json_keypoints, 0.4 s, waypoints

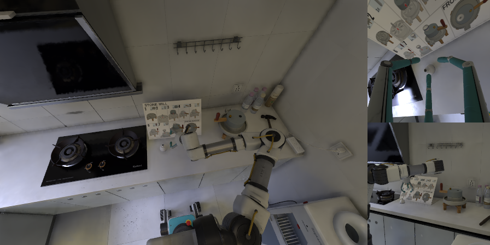R 583 -33 152, 53 27 -80, -71 -37 -59, 55, tips 0 -34 199, 30 17 200, -29 17 199. Base. Camera 104 -20 1028, 56 -10 -82, -18 -98 0
{"arm": {"points": [519.4, -65.3, 249.0, 609.8, -19.1, 174.8, 556.0, -47.0, 130.1], "thumb": [0.0, -34.2, 199.4], "index": [29.7, 17.1, 199.7], "middle": [-29.3, 17.0, 199.2]}, "base": [0.0, 0.0, 0.000]}

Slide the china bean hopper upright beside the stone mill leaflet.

{"arm": {"points": [503.1, -23.1, 169.1, 594.6, 53.8, 129.7, 560.4, 25.3, 68.0], "thumb": [0.0, -34.3, 199.2], "index": [30.2, 17.7, 199.2], "middle": [-28.8, 16.7, 199.5]}, "base": [-0.1, -0.1, 0.000]}
